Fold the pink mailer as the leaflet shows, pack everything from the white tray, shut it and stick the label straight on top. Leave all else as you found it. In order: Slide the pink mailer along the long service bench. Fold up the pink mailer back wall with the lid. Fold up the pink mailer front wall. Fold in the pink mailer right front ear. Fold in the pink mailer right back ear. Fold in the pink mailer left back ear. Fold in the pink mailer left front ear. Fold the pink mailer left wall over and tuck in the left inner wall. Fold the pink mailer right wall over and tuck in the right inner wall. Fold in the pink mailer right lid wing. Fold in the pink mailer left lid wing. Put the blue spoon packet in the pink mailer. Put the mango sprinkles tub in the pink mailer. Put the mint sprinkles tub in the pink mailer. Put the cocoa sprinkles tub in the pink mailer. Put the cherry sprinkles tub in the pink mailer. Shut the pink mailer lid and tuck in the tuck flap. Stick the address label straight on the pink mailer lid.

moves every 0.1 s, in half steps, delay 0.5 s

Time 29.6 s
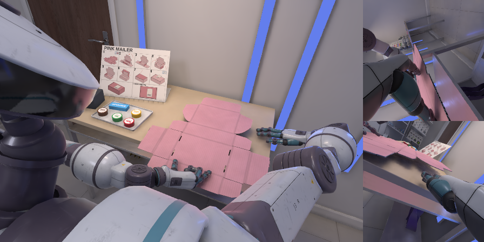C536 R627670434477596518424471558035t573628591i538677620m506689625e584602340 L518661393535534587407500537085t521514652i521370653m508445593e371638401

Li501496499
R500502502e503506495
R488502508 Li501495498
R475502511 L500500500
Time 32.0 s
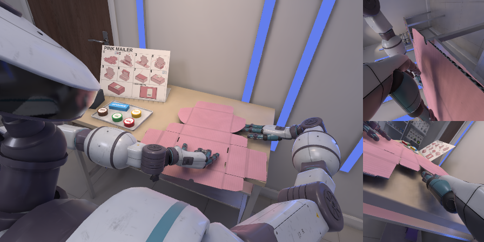C536 R608671442477596517424471558035t573628591i538677620m506689626e588619326 L529656413535534587407500537085t522513652i521371653m508445593e377630408

hold
Lt507500500i505499500
Ri500501499m501501499 Lt507500501i505499501
Ri500501498 L498510500t508500501i505499501
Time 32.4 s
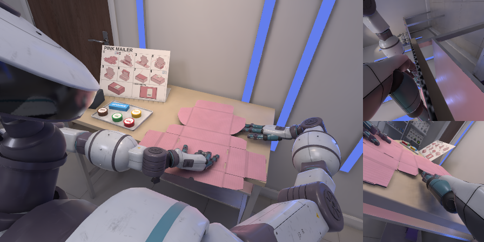C536 R608671442477596517424472558035t573628591i538677620m506689626e588619326 L529659413535534587407500537085t518513651i519371652m508445593e377632406

Rm501502499 Lt508499500i505502501
Lt509499500i506503501
hold
Rm499499500 Lt510499500i506506503
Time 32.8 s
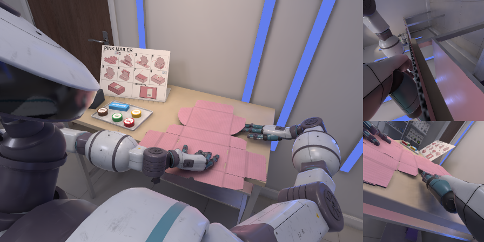C536 R608671442477596517424472558035t573628591i538677620m506689626e588619326 L529660413535534587407501537085t518514651i519371652m508445593e377633406

Rm499499501 Lt509497501i505509504
Lt509495501i505509503
Lt511495502i506508503
Rm500499501 L498518502t508495501i506508502
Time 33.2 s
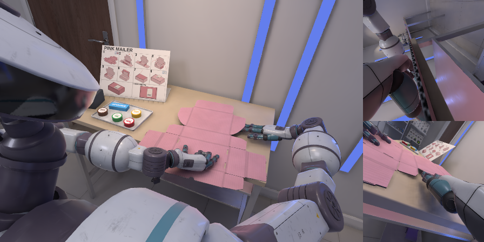C536 R608671442477596517424471558036t573628591i538676620m507691624e588619326 L529659413535534587407501537085t519514651i520372652m508445593e377633406

R500500502501498504500 L496520501t510495502
R496502509508494512500 Lt505494502i505509503
R490502516513492517500 Lt505494501i506511503
R482498517509494514500 Lt507495501
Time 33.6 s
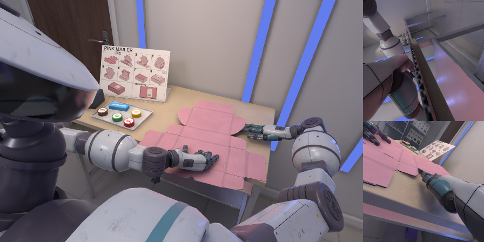C536 R607671442478596517424472558035t573628591i538676620m506690625e588619326 L530659413536533587408501538085t520515650i521373654m508445593e376632406

R477490514505494507500i499502499 L498518502t505495501i506512503
R473486513500492500500 Li506513504
R470486514497490495500i500502497 Lt508494502i507514504
R472480515495488493500i502503497 Li507512504
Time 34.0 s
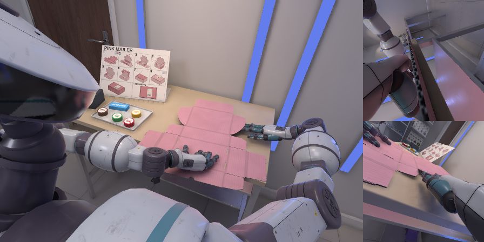C536 R607671443474595519424467556035t573628591i537676620m506689626e586619328 L530659413536533587407501538084t519514651i521373653m508445593e376633406

R475470511494486491500 Li507511503
R477458503492478488500 Lt502493502
R477454493494474489500 Lt507494502
R476456487496472491500i503503495 Lt508494502
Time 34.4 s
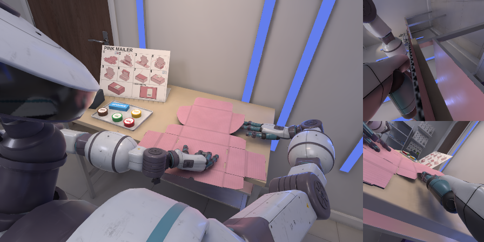C536 R602669445467592522423460550035t573628591i536676621m506689626e583618333 L530659413536533587407502538084t518515650i521376654m508445593e376633406

R477470475496472491500i504504495 Li507508502
R479478463497476493500i504503495e522504472 L497518504i508508502
R482488451497482493500e535516450
R486494450497484493500i504501498
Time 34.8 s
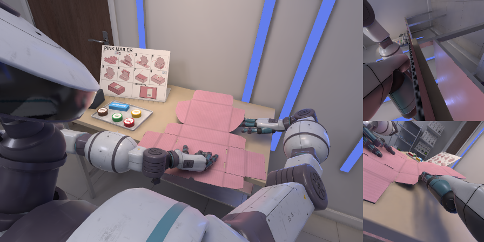C536 R597664447472595514415468543035t573628591i536676621m506689626e582613337 L530659413536533587407502538082t518515650i521378655m508445593e376634406

R487500454499484494500 Lt503495501i508510503
R486508460499486496500 Lt507496501
R489514465498488500500i504500500 Lt504497501
R489520467500488500500i505499501 Lt507498501i507509502
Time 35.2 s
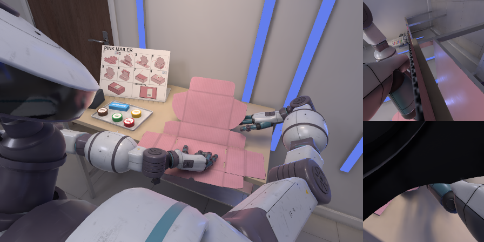C536 R592656441476597507407475527036t573628591i536679617m506689626e584611336 L529659413536533587407502538080t518513650i521379655m508445593e376634406

R490522469500488498500
R491526474500488498500 Lt508498501
R492526478499488496500i503497503 Li507510503
R494522480499488487500i502496504
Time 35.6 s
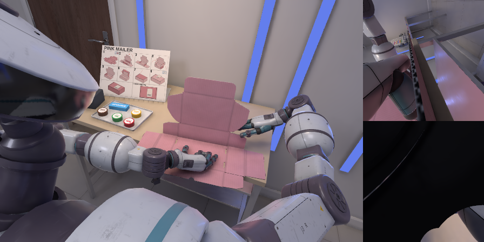C536 R589655431481598504404480519037t573628591i537681614m506689626e590615326 L529659413536533587407502537077t518510651i522378655m508445593e376634406

R497512483498492479500i501496505 Li507510503
R500502488497494473500i500495507 Lt507497501i507509502
R500502490498496471500i502494508 Li507508502
R499506496i504493510 Lt507497501
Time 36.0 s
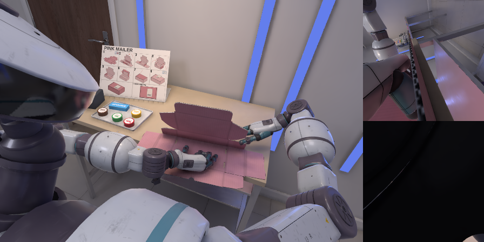C536 R587659424481598502403480512038t573628591i539682613m506689626e591619321 L529659413536533587407502537077t519510652i522379655m508445593e376634405

Ri506492511
Ri507491511
R498516500500496488500i507490512
R498516500i507489513
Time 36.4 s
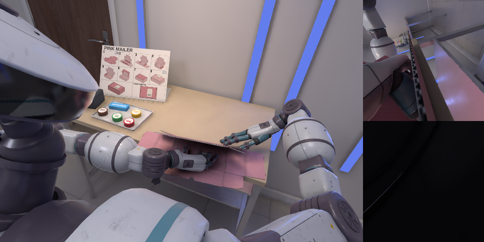C536 R586660420491600500401491507038t573628591i536683611m506689626e593619317 L530659413536533587407502537077t519510652i522379655m508445593e377634406

Ri508488514
Ri508487515
Ri508486515
Ri508485515
